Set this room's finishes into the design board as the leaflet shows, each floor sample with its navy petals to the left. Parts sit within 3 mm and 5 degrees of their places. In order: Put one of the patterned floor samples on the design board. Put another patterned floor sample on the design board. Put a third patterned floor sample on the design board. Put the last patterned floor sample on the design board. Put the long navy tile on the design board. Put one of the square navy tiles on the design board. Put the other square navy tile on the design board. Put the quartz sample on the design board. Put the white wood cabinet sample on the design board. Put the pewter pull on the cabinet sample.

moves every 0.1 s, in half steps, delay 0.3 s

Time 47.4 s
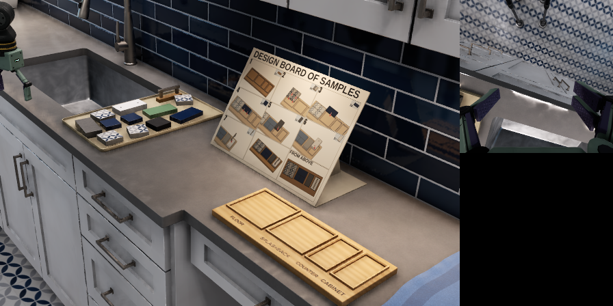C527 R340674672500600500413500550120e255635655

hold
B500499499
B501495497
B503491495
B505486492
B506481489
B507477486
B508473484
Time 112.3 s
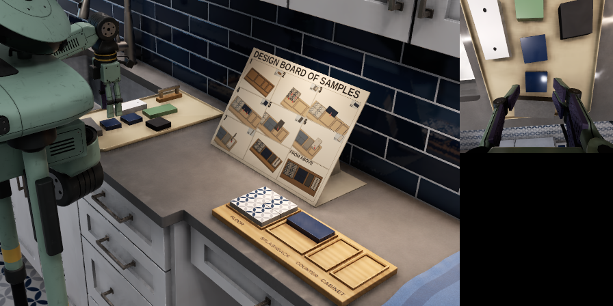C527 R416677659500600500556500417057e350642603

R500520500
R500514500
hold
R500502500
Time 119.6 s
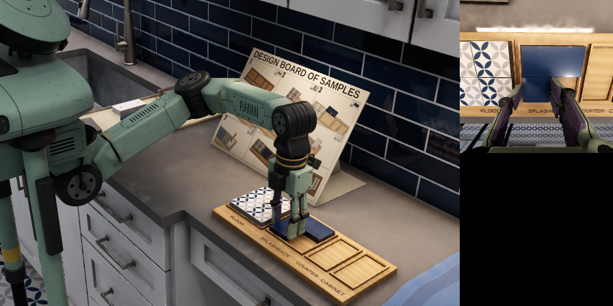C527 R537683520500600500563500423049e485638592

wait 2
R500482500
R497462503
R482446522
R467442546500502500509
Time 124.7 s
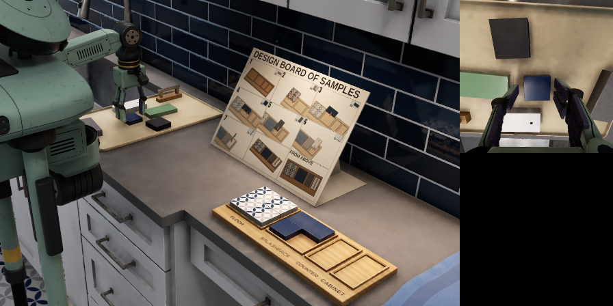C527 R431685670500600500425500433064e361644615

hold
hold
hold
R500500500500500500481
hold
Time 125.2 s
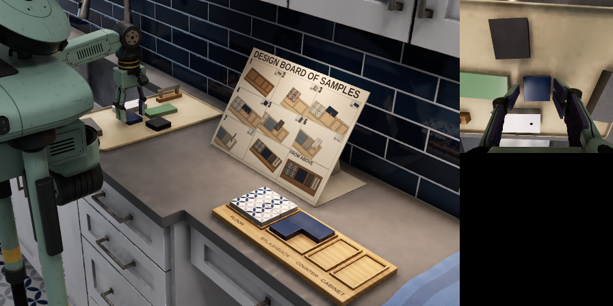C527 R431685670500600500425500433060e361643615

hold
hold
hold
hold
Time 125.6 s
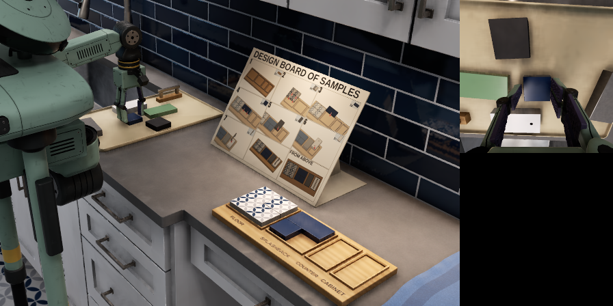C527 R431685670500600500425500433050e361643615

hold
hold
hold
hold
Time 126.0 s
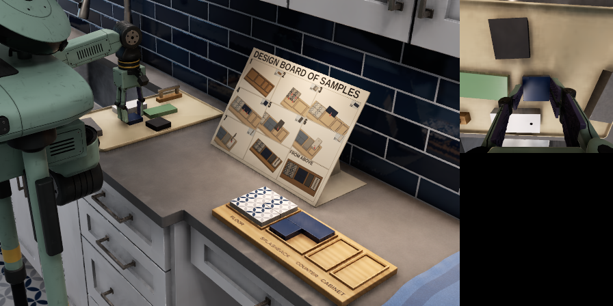C527 R431685670500600500425500433049e361643615

R500484500
R502464498
R510444488
R520432471
R541442442
R560458417e515486505
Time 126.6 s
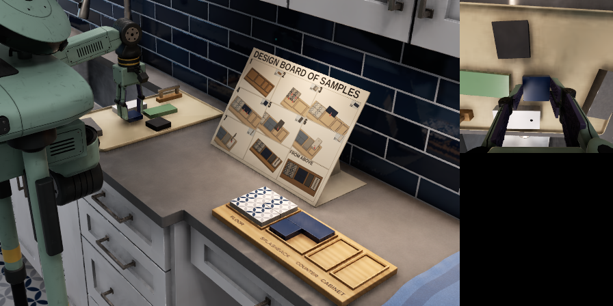C527 R431681669500600500425500433049e362642615

R569474405e519498512
R574486398e525502519
R574496396e531498520
R570500399e536498523
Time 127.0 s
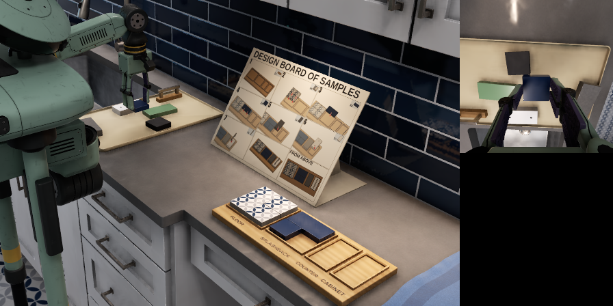C527 R439669658500600501425500433049e365636614

R572500398498502498500e544492521
R572500398e554490523
R574500396e566496531
R574500398
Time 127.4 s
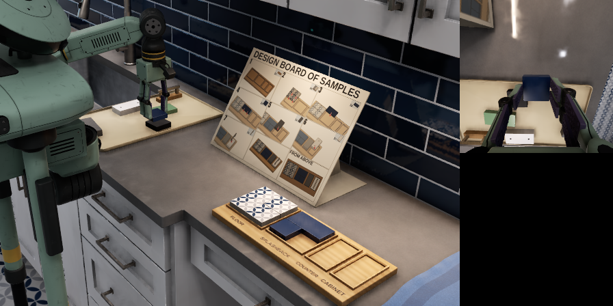C527 R455667636499600501425500433049e371635618

R574502398
R574500396e589476515
R572500398498502498500e598490520
R574500400e615502520
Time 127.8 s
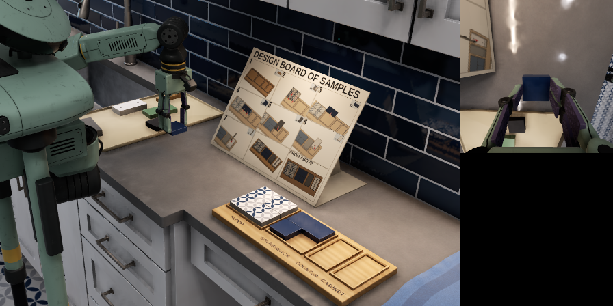C527 R470667614500600501425500434049e384632623

R576500396e626506514
R574500396500502498500e628504503
R572500398e632510494
R574500398e629504480
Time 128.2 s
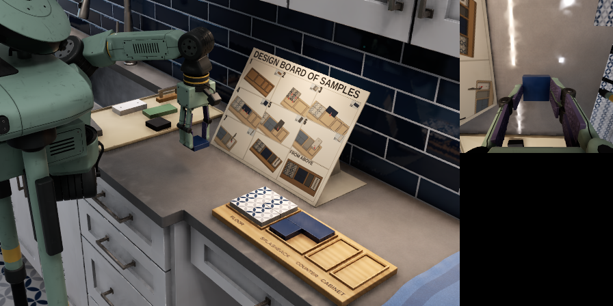C527 R486667592499600500424500435049e406628626

R576502398e632508469
R574500398e622504457
R572500398498502498500e615504446
R574500398e615510436
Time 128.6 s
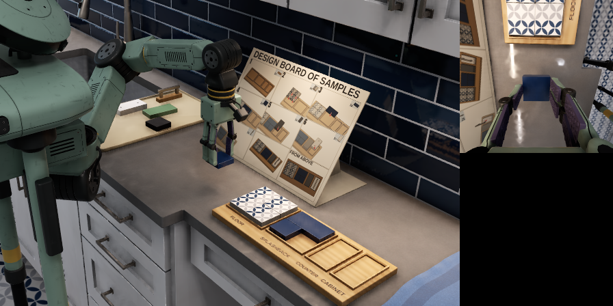C527 R502667570499600500424500435049e434629625

R576500398e605506428
R574502398e591496419
R574502398500502498500
R573506402
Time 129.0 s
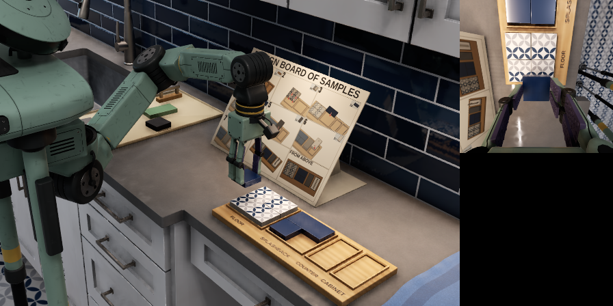C527 R517667547499600500423499436049e461630613

R568514407
R560520419
R548528436
R535534455
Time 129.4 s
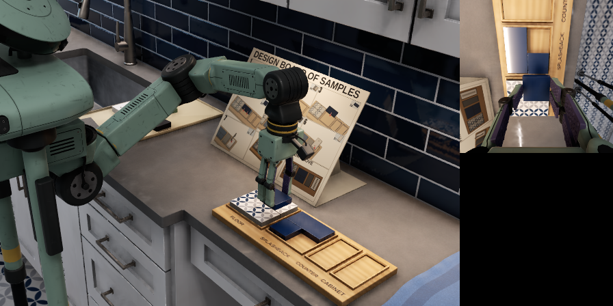C527 R533668525498600500423499437049e479629593

R521532475
R512526489
R504514499
R502506502
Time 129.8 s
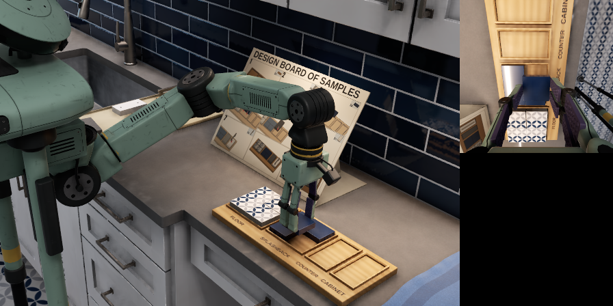C527 R543673511499600500423499437049e489632580

hold
R500500500
hold
hold
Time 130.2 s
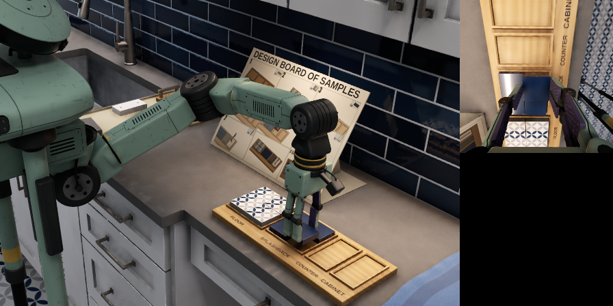C527 R545677510500600500423500437049e490634579

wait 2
R500502500
R500506500
R500508500
R500510500
R500510500
R500510500
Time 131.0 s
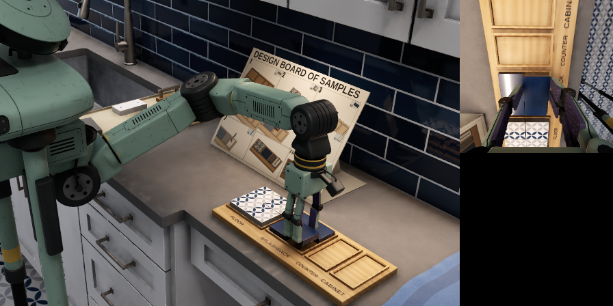C527 R545678509500600500423500437049e490634579

R500510500
R500508500
hold
hold
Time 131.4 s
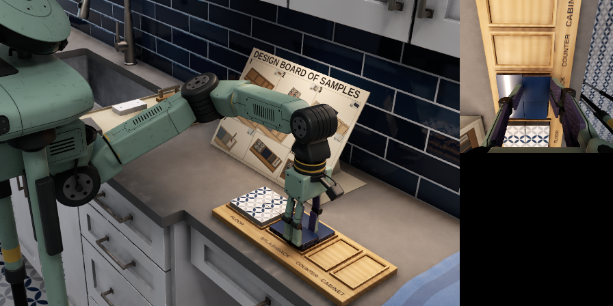C527 R545680510500600500423500437049e490635580

R500500500500500500510
R500500500500500500506
hold
hold
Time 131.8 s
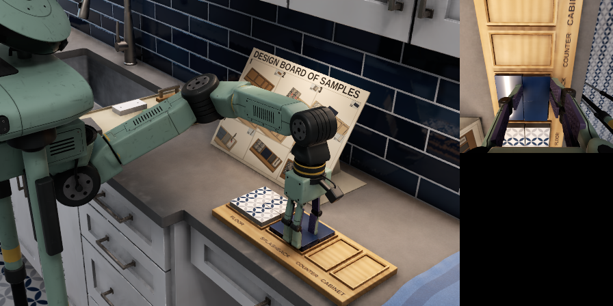C527 R545681510500600500423500437049e490635580

hold
hold
R500484500
R497466503
R480454519
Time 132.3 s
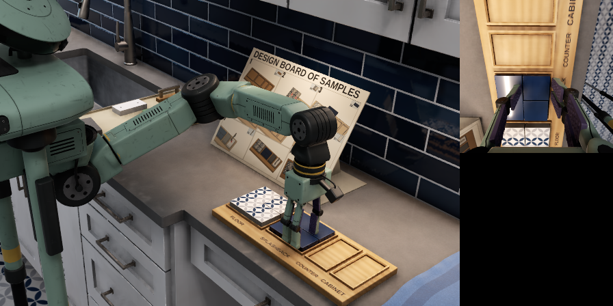C527 R545681510500600500423500437055e490635580

R461450539500500500509
R439460560
R420472577500502500500
R412486587
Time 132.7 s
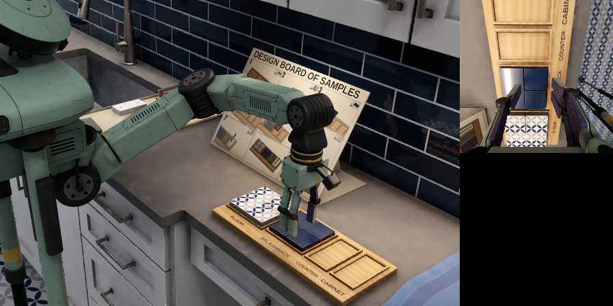C527 R542674512500600500423500437055e488632581

R412494587500502502500
R411498589
R411500589501504504500
R407500590501504504500
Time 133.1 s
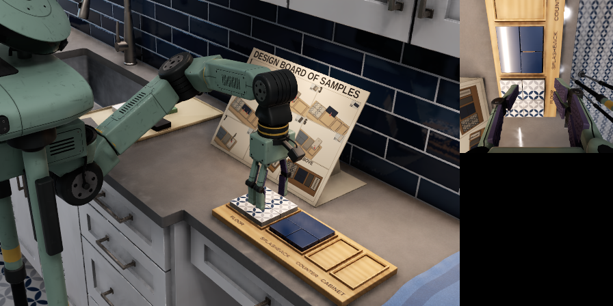C527 R525668529501600500422501437064e476628598

R409500589500504502500e411532572
R411502589
R411502589501504504500
R410500587501504504500e383522546
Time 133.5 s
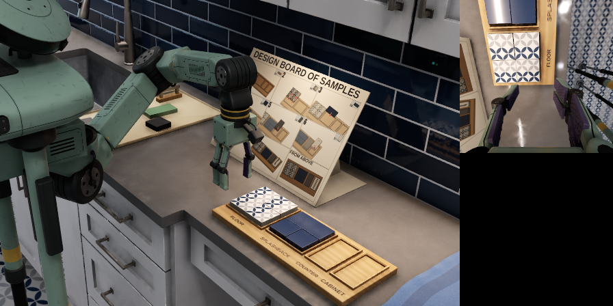C527 R506668547501600500421501439064e457631616

R411500589e353500532
R409500589500502502500e349504521
R409500589500504502500e341504504
R412502587500504502500e337500484
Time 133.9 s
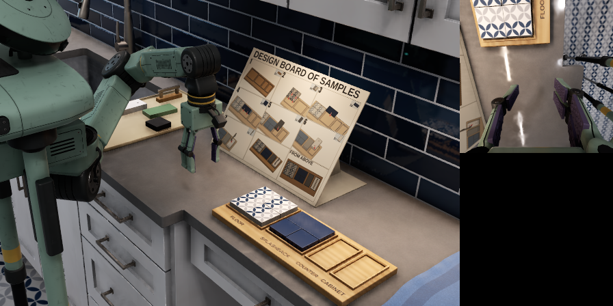C527 R487668566501600500419501441064e434638629

R410500587e335494464
R410500587501504504500e346498452
R411500589e353498436
R411500589500504502500e361490418
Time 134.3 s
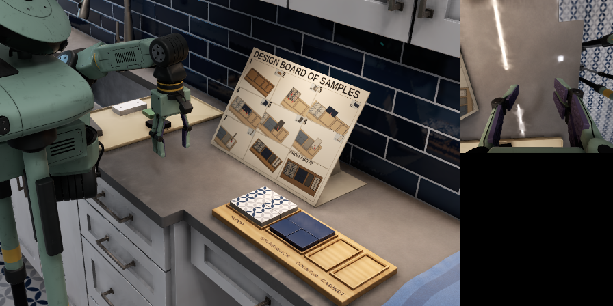C527 R467668585501600500418501443064e399639631

R409498589e378490412
R411500589502502502500e403498419
R413500589502504502500e421496421
R410500587e435490420
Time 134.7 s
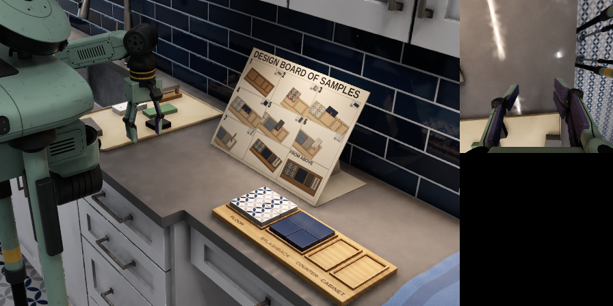C527 R448668604500600499416500445064e367639617

R410500587500502502500e451494435
R411500589500504502500e464496448
R411502591e472506463
R417506581502502502500e480506472
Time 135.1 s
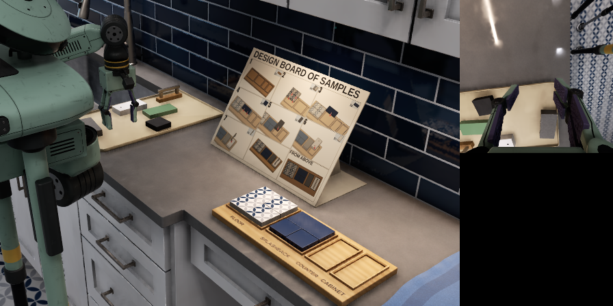C527 R428668623500600500415500447064e349638600

R424510574502502502500e485504479
R437514561e490498484
R453518549e492504492
R470520531e493510495
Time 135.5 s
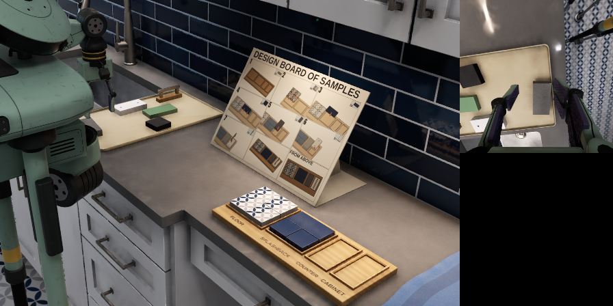C527 R410669641500600499414500449064e343639592

R483520518e496510499
R493512508
hold
hold
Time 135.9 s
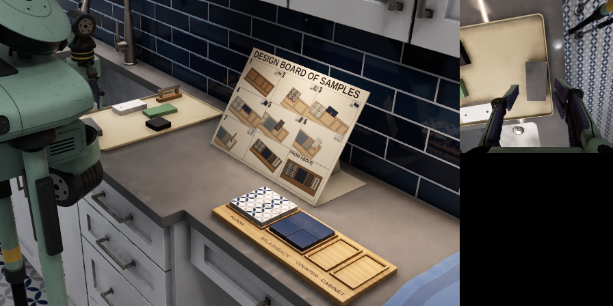C527 R402673649500600499414500449064e341640590

hold
hold
R500512500500500500492
R500524500
R500534500
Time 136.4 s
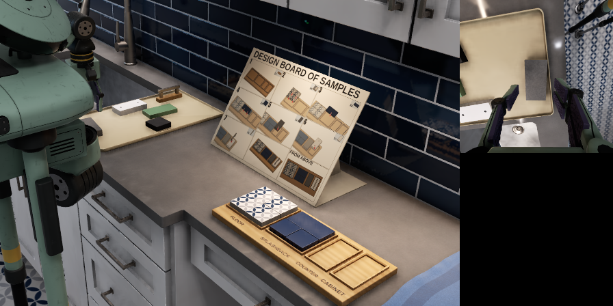C527 R401673650500600500414500449064e341641590

R500538500
R500534500
R500528500
R500520500
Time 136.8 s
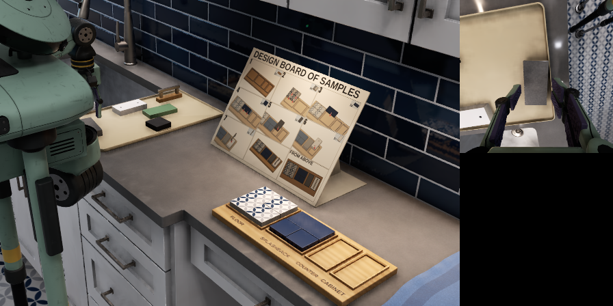C527 R401679650500600500414500449056e340643590

R500512500
R500506500
hold
hold
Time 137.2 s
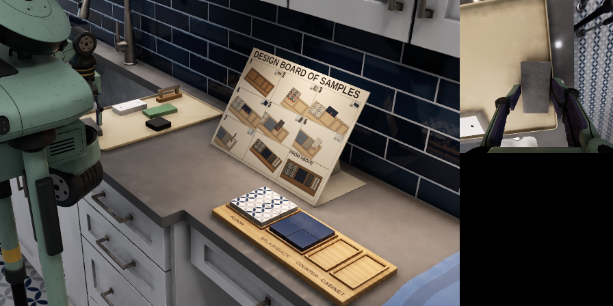C527 R401685650500600500414500449056e338646590

R500500500500500500486
hold
hold
hold
R500500500
